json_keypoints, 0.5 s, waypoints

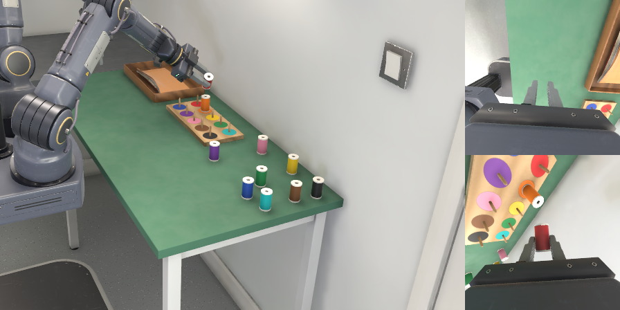R 636 86 929, 77 -16 -62, 55 65 52, 29. L 351 349 932, 0 0 -100, 100 0 0, 20. Base. Camera -162 -1472 1617, 44 76 -48, 88 -48 6
{"right": {"points": [543.9, 105.0, 1003.5, 622.5, 70.2, 916.3, 649.5, 102.1, 941.5]}, "left": {"points": [350.8, 349.8, 1052.3, 370.9, 349.4, 932.3, 331.0, 349.4, 932.3]}, "base": [0.0, 0.0, 0.000]}

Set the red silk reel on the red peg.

{"right": {"points": [551.0, 151.3, 988.3, 645.0, 126.3, 914.8, 653.6, 167.5, 924.5]}, "left": {"points": [350.8, 349.8, 1052.3, 370.9, 349.5, 932.3, 330.9, 349.5, 932.3]}, "base": [0.1, 0.1, 0.000]}
